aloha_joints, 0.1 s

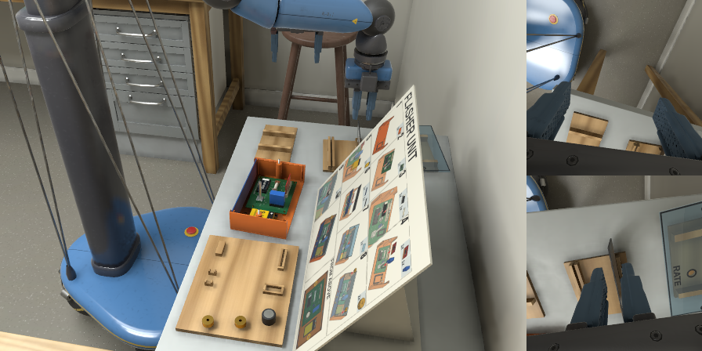R joints -22 36 44 0 -80 108, 586 -8 84, 0 0 -100, 100 8 0, 20. L joints -12 -2 108 0 -106 -71, 412 147 137, 0 0 -100, 99 13 0, 94. Torso joints 807. Base. Camera 542 -1037 695, -14 77 -62, 98 18 0
[-0.205, -0.033, 1.885, -0.002, -1.858, -1.236, 1.00, -0.391, 0.625, 0.772, -0.002, -1.403, 1.881, 0.21, 0.807, 0.000, 0.000, 0.000]

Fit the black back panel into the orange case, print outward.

[-0.206, -0.033, 1.886, -0.002, -1.858, -1.236, 1.00, -0.385, 0.625, 0.761, -0.002, -1.392, 1.875, 0.21, 0.807, 0.000, 0.000, 0.000]
